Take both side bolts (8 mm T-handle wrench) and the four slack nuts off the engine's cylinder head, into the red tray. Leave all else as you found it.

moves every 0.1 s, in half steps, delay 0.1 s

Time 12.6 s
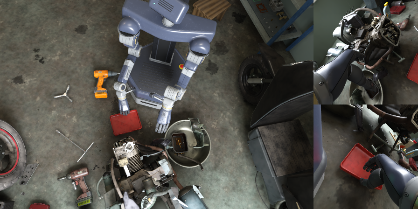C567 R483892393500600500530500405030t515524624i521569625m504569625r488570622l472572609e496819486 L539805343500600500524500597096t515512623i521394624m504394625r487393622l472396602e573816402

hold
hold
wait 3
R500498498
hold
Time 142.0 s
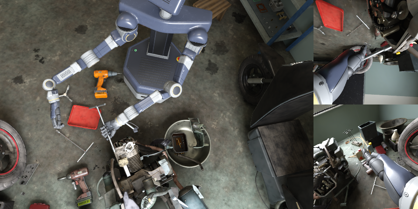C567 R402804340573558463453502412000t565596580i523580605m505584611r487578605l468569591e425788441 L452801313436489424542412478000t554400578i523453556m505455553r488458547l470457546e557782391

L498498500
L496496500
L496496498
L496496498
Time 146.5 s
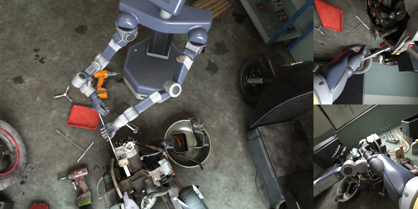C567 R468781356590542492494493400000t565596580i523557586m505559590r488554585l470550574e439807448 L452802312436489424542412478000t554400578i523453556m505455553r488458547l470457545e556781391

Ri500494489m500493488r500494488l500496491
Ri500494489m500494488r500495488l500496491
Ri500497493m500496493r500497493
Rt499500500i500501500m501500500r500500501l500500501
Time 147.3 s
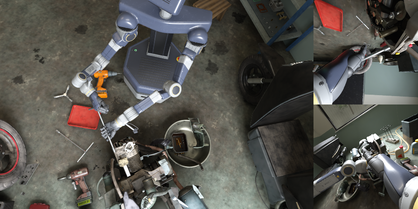C567 R468781356590542492494493400000t562597579i522550570m505549572r488547569l471546561e439807448 L452802312436489424542412478000t554400578i523453556m505455553r488458547l470457545e556781391

Rm500500498
Ri500500498m500500498
Ri500500498m500500498r500500498l500500499
Ri500500498m500500498
Ri500500498m500500498r500500498
Rt502499501i500500498m500500498r500500498l500500499
Rt504498501i500500498m500500497r500500498
Rm500500498
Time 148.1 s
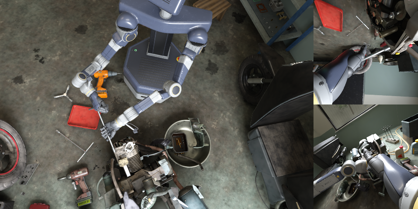C567 R468781356590542492494493400000t561598579i522549567m505550568r488547564l471546559e439807448 L452802312436489424542412478000t554400578i523453556m505455553r488458547l470457545e556781391

Ri500500498m500500498r500500499
Ri500500498m500500498r500500498
Ri500500497m500501497l500500499
R502498502500498502500r500501498
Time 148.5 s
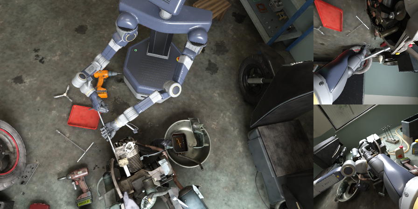C567 R468781356590542492494493400000t564596579i522549565m505550565r488547562l471546559e439807448 L452802312436489424542412478000t554400578i523453556m505455553r488458547l470457545e556781391

R502504504494494513500i501501496m500501496r500501497l500500498
R504512504487488523500i501501496m500501496r500501497
R502514504485484529500i500501496m500501496r500501497l500500498
R499516506487484531500i500501496m500501495r500501496
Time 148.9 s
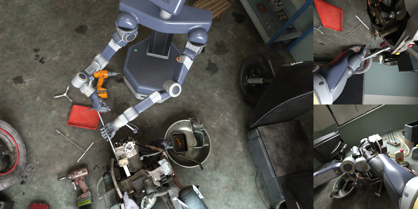C567 R468783357585552494502487401000t565596579i523549561m505549562r488547560l471546557e438806448 L452801311437489424542412478000t554400578i523453556m505455553r488458547l470457545e556781391

R499516506487484531500i500501496l500500498
R500514504487484529500i500501496m500501495r500501496 L506498501
R500508504490488521500i500501496
R500504502492494515500m500502495
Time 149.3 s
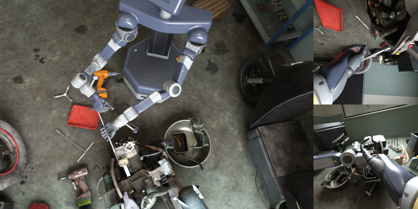C567 R467787358575566498515480403000t565595579i523548558m505547559r488545558l472544558e436803446 L452802312437489423542412478000t554400578i523453556m505455553r488458547l470457545e556781391

Rm500502496
Rm500502496
Rm500502495
hold
R500500502497496512500
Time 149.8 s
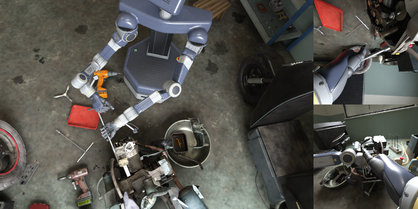C567 R467787358574567497516479404000t565595579i523547557m505546556r488545559l472544558e436804446 L452802312437489423542412478000t554400578i523453556m505455553r488458547l470457545e556781391

R500502502494494515500r499502496
R500504502492492519500
R500506504491488527500 L504494498
R499510506488486533500r499503495e482482498
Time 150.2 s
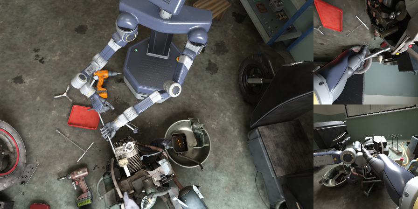C567 R466788358573569497518477404000t565596579i523547557m505546556r488544559l472544559e436804446 L452802312437489423542412478000t554400578i523453556m505455553r488458547l470457545e556781391

R499512506486484535500t497501500 L504492496
R499514508484482538500t495502499 L504490496502502502500
R501516508483482542500t494503499 Ll500499498
R501516508483482544500t494503499 L505488494
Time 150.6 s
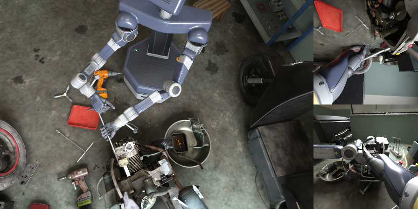C567 R465790359565576498526475407000t562597579i523547557m506545557r489543562l473543563e434802446 L452802312436489424541412478000t554400578i523453556m505455553r488458547l470457545e556781391

R501518508481480546500
R501522510478478550500t497501499 L505486492
R503524510478478554500
R503524510476476556500t499500500
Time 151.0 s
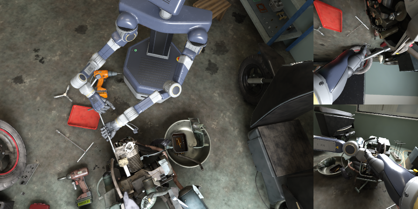C567 R464792359557582497535473410000t556600578i523547558m506542555r489541566l476542567e433801446 L452802312436488424541411479000t554400578i523454556m505455553r488458547l471457545e556782391

R503528512474476557500t499500500
R504530515473476559500
R508530515474476557500
R510532515474474555500l499500498
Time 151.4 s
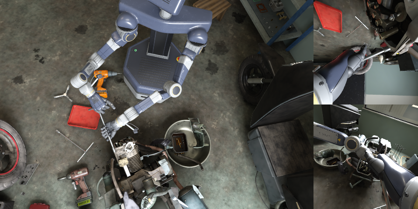C567 R461793359543590495545474415000t554600578i523547557m507541551r491539575l471546555e432799445 L452803312435487425541411479000t554400578i523454556m505455553r488458547l471457545e557782391

R512534517474474553500
R512536517472474551500
Rl500501498
hold
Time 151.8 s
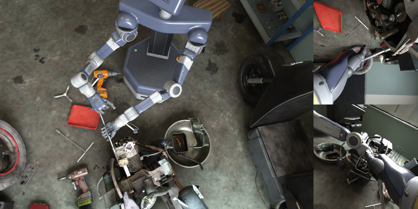C567 R459794359535593494551476418000t554600578i523547557m509541553r491538581l470546554e431797444 L452803313435487425541411480000t554400578i523454556m505455553r488458547l471457545e557783391

hold
R514538518470474553500
R510542517465470563500l500500498
R508546517463468566500 L504478486
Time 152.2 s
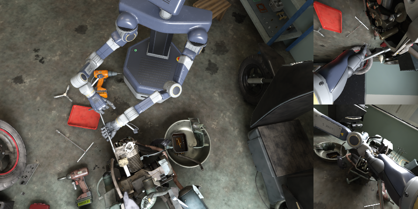C567 R459795359533594494554476419000t554600578i523547557m509540554r491537582l471546553e430797444 L452803313435487425541411480000t554400578i523454556m505455553r488458547l471457545e557783391

R508546517463468566500e500518532
R508544517465470561500l500501498e503518530 L504478486
hold
Rm496508499
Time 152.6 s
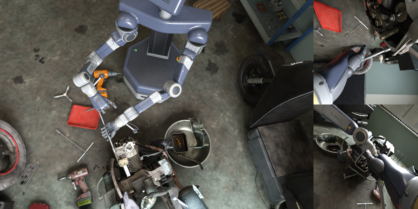C567 R458797360520597489563479425000t554600578i523547557m509541552r490538580l471545551e429796445 L452803312435487425541411480000t554400578i523454555m505455552r488458547l471457545e557783391

Rl499501498
hold
Rt501500500l500500497 L502490496
R498502502491500513500t503500500 Ll500499499
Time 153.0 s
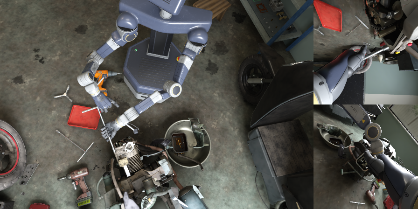C567 R459801361508598483572482433000t556598579i523547557m506542548r488541564l470546552e430798448 L453801311436488424542412479000t554400578i523453556m505455552r488458547l471458544e557782391

R498504502492500515500t505499501
R496504502492498515500t506498500
R496506502490498515500t504499500
R496504502493502511500
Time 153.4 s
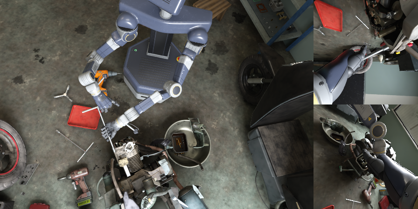C567 R458802361500598478576486437000t564596580i523547557m506542548r488541564l470546552e430798448 L453801311435488425542412478000t554400578i523453556m505455552r488458547l471458544e557781391

hold
hold
R502498502498506502500
R500494500495504506500 L500496498
R498490496493504507500 L500500500
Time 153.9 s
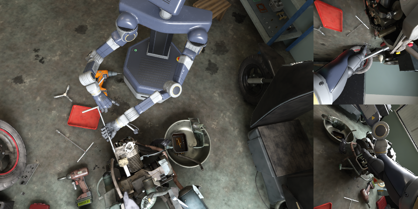C567 R457802361498597477578487439000t566594581i523547557m506542548r488541564l470546552e430798448 L453801311435488425542412478000t554400578i523454556m505455552r488458547l471458544e557781391

R499486494493504507500
R497486494493504507500t499501499i500501497m499504498r500504492 L500502502
R498488496i500498507m499500511r500503501l501497506
Ri499506531m499504535r500514527l501503526
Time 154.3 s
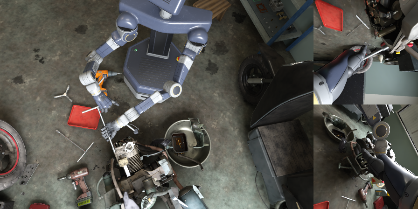C567 R456801360495597475580489440000t567594580i523547556m506541548r488541564l470546552e429797448 L453801311435489425542412477000t554400578i523453556m505455553r488458547l471458544e557781391

R500494500498504504500t498501500i500529546m498528557r499529537l499516535
Rt498501500i499534536m498549550r499535532l498526530
Ri500524515m499540526r499524514
Ri502512504m500518506r499511504
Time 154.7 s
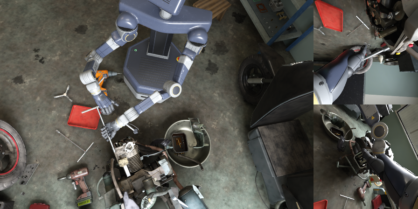C567 R456800359493596473579489439000t565595580i522568601m505565605r487567602l470559587e429797448 L452802311435489424542412477000t554400578i523453556m505455553r488458547l471458544e556781391

Rm500504500
R502500502i501503501
Rt498501500
hold
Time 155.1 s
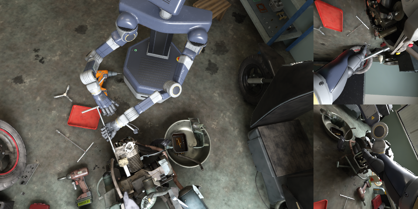C567 R456800359492596473578489439000t565595580i523580605m504584611r486578606l469569591e429797448 L453802311436489424542412477000t554400578i523453556m505455553r488458547l471458544e556781391

hold
R504496500503504494500t499501499
R508494501507508487500
R510492503510510481500
R512488503513514475500
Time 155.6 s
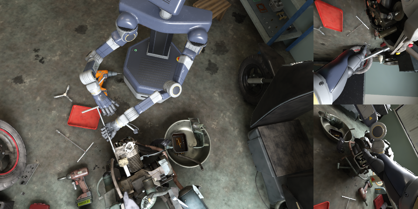C567 R457800360496597476576487437000t564596580i523580605m504584611r486578606l469569591e429797448 L453802311436489424542412478000t554400578i523453556m505455553r488458547l471458544e556781391

R514488504513516471500
R514488504513516471500t501500500
R513490506515516471500
R513490506513516469500
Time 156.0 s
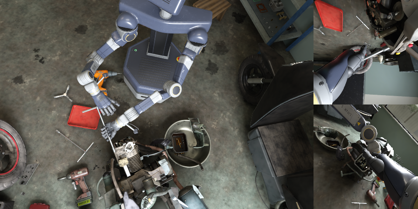C567 R460798361514598485565479427000t564596579i523580605m504584611r486578606l469569591e431798447 L453802311436489424542412477000t554400578i523453556m505455553r488458547l471458544e556781391

R514490504513516471500t499500500
R510484503513514473500
R496458504510510481500e485482492
R480430502503506490500e470460485
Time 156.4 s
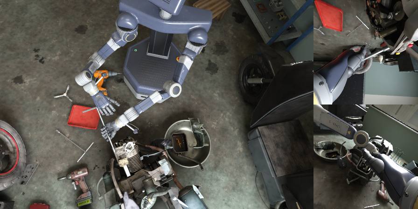C567 R463795362534594492551474418000t564596580i523580605m504584611r486578606l469569591e433800447 L452802311436489424542412478000t554400578i523453556m505455553r488458547l471458544e556781391

R472424503496506496500
R473438505493510493500
R475460507489516489500
R479478508483522486500
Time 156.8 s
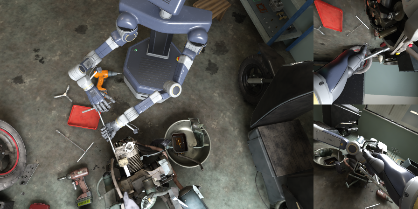C567 R458781362540591489544470415000t564596579i523580605m504584611r486578606l469569591e428794445 L453802311436489424542412478000t554400578i523453556m505455553r488458547l471458544e556781391

R481488508482524484500
R483490506482524484500
R483492506482526484500
R483492508482526484500
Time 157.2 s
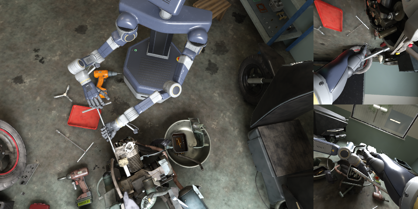C567 R454777363547583470525455414000t564596579i523580605m504584611r486578606l469569591e432802452 L453802311436489424542412478000t554400578i523453556m505455553r488458547l471458544e556781391

R483492508482524484500
R483492508482526482500
R485492508482526482500
R485492508480526484500
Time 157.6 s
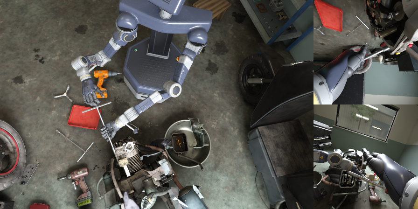C567 R450775363549571450501442419000t564596579i523580605m504584611r486578606l469569591e442811458 L453802311436489424542412478000t554400578i523453556m505455553r488458547l471458544e556781391

R485492506480524484500
R485492506482524484500
R485492506482526484500
R485492506482524484500
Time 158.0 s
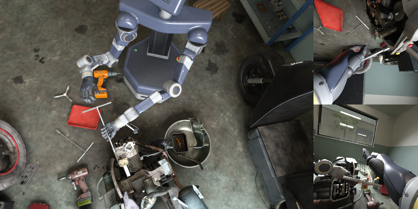C567 R446773364546556431478432430000t564596579i523580605m504584611r486578606l469569591e454819463 L453802311436489424542412478000t554400578i523453556m505455553r488458547l471458544e556781391

R489494505485520486500
R492496503491514491500
R498496502494506495500
R502498502498502500500
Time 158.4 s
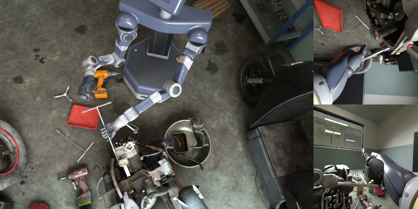C567 R443772365539544419461428442000t564596579i523580605m504584611r486578606l469569591e464823465 L453802311436489424542412478000t554400578i523453556m505455553r488458547l471458544e556781391

hold
R502498500
Ri500501500
Rt500501500i500507504m500503502r500501500
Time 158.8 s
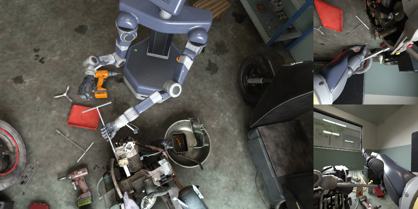C567 R443771365539543419461428443000t564596579i523580605m504584611r486578606l469569591e465823466 L453802311436489424542412478000t554400578i523453556m505455553r488458547l471458544e556781391

Rt497504498i501528509m500520508r500510505l499503502
Rt495505497i502545503m500542508r499532509l497517508
Rt492506496i503549488m500556492r497552499l495536505
Ri502532484m500544483r497547490l493545492
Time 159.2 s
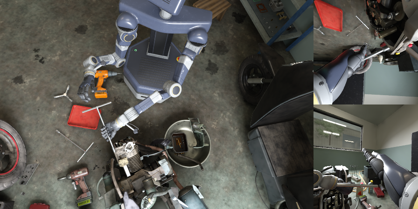C567 R443771365539543419461428443000t562599578i525610614m504608621r486593613l467575595e465823466 L453802311436489424542412478000t554400578i523453556m505455553r488458547l471458544e556781391

Ri501514489m500522486r498528486l495533487
Ri500503497m500505495l498512493
Rt502497503i496490510m500495504r499504496l500502498
Rt500486509i491461526m499459520r500483511l501492507
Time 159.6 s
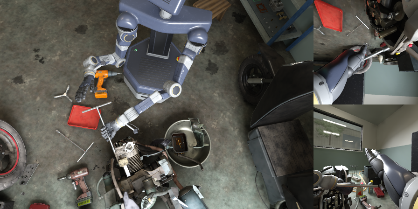C567 R443771365539543419461428443028t556603575i527642598m504651605r483641601l461620588e465823466 L453802311436489424542412478000t554400578i523453556m505455553r488458547l471458544e556781391

Rt493473512i491430527m500412505r504430516l505460516
Rt481462507i495427514m502407467r507404483l513427496
Rt470457496i500447500m503444451r506429454l514434468
Rt477470494i501475496m502483466r503472456l504465461
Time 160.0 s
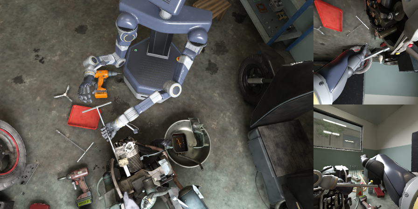C567 R443771365539543419461428443000t546577588i516574629m504560609r487568613l473574602e465823466 L453802311436489424542412478000t554400578i523453556m505455553r488458547l471458544e556781391

Rt485482497i500492498l505492477
Rt495494499i500496499m500499497r500499493l503499493
R502500496t497497498r500500496l502500495
R513512477
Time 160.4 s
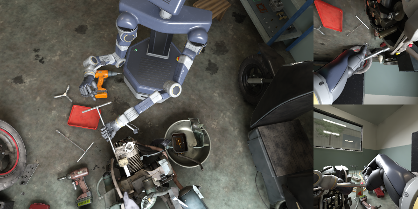C567 R443771365539543419461428443000t523546582i517550625m506543575r490540569l477538563e465823466 L453802311436489424542412478000t554400578i523453556m505455553r488458547l471458544e556781391

R523522456
R526524450
R527524459
R534524486
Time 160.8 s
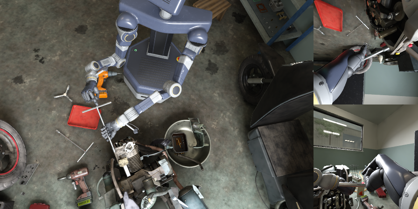C567 R446776357539543419461428443000t521545580i517548625m506543575r490540567l478539560e465823464 L453802311436489424542412478000t554400578i523453556m505455553r488458547l471458544e556781391

R543528515
R536546538
R521568547
R488578537
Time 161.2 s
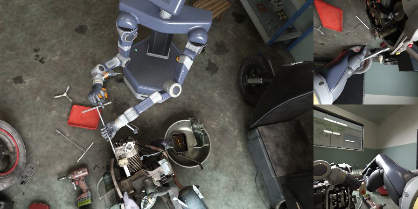C567 R454783358539543419461428443000t521545580i517549625m506543575r490540567l478539560e476825469 L453802311436489424542412478000t554400578i523453556m505455553r488458547l471458544e556781391

R458576519i501497499
R430554496i501496499
R416524477
R422486459i500499500e402490473
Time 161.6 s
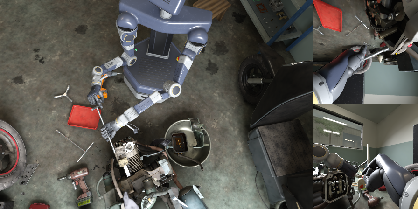C567 R446798362539543418460428443000t521545580i518547624m506543575r490540567l478539560e483825471 L452802311436488424542412479000t554400578i523454556m505455553r488458547l471458544e556782391

R441452449
R475428453i499502500
R510416461i499502500
R546422483 L502498504
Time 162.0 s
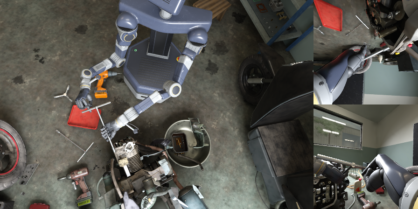C567 R434791353539543419461428443000t521544580i518545624m506543575r490540567l478539560e463822465 L452801311436489424542412478000t554400578i523454556m505455553r488458547l471458544e556781391

R572438504
R584472525
R582506543
R561540551i499503501
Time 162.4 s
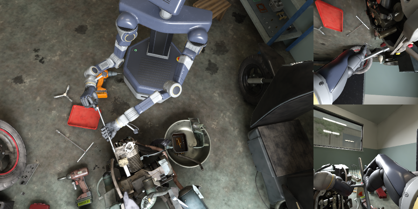C567 R446779352539543419461428443000t521544580i518546624m506543575r490540567l478539560e464822464 L453802311436489424542412477000t554400578i523454556m505455553r488458547l471458544e556781391

R533566552i499503501
R494578540i499503501
R461576522
R432558501
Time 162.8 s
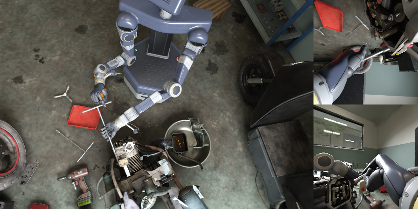C567 R454791362538543418460428443000t521544580i517550625m506543575r490540567l478539560e485825472 L453802312436489424542412478000t554400578i523454556m505455553r488458547l471458544e556782391

R416530479i500499499
R420492461i500499500
R437458451i500499500e397486471
R471430451
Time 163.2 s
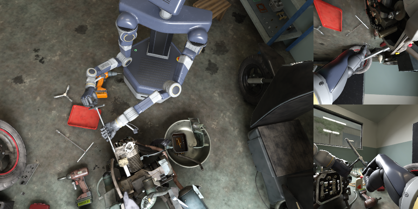C567 R438798359539543419461428443000t521544580i517547624m506543575r490540567l478539560e474824468 L452802311436488424542412478000t554400578i523454556m505455553r488458547l471458544e556781391

R504416460i500501500
R543420479
R568436499
R584466523i499503501
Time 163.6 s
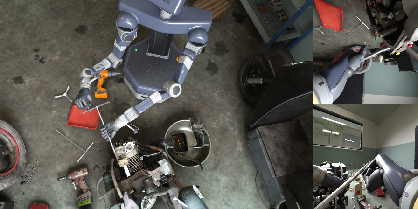C567 R437783350539544419461428443000t521544580i518546624m506543575r490540567l478539560e459821463 L453801311436489424542412477000t554400578i523454556m505455553r488458547l471458544e556781391

R584500541
R563536551i499503501 L500496502
R541558551
R521542532
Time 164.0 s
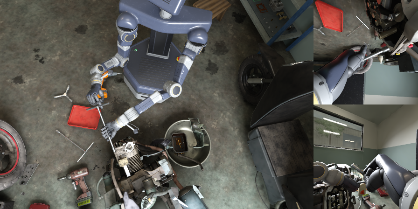C567 R453782358538543418460428443000t521544580i517550625m506543575r490540567l478539560e474825468 L453802312436489424542412477000t554400578i523454556m505455553r488458547l471458544e557782391

R507514513
Ri500497499
Ri500497499
Ri500497499
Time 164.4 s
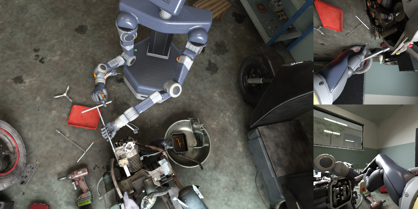C567 R456788362539543419461428443000t521544580i517550625m506543575r490540567l478539560e483825472 L453802312436488424542412478000t554400578i523454556m505455553r488458547l471458544e556782391

Ri500497499
hold
R500500502
hold
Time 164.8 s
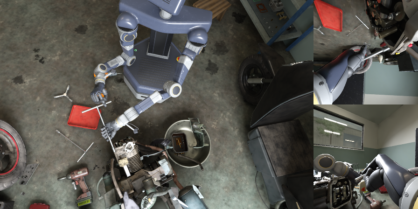C567 R455788362539543419461428443000t521544580i517548625m506543575r490540567l478539560e483825472 L453802312436488424542412478000t554400578i523454556m505455553r488458547l471458544e556782391

hold
hold
R481534510
R458564516
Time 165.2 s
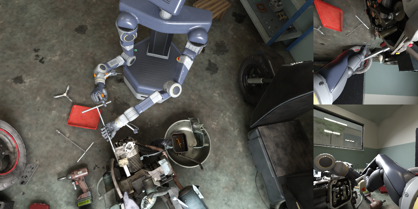C567 R455788362539543419461428443000t521544580i517548624m506543575r490540567l478539560e483825472 L453802312436488424542412478000t554400578i523454556m505455553r488458547l471458544e556782391

R431562503
R420534481
R420496463 L502496502
R435462451e396484473
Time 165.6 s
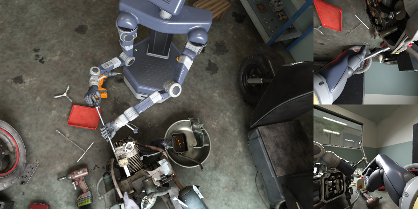C567 R442799362539543419461428443000t521544580i517546624m506543575r490540567l478539560e479825470 L452801311436488424542412479000t554400578i523454556m505455553r488458547l471458544e556781391

R467434450i500501500
R498420460i499502501
R539420478
R565432497i499504501 L502500504
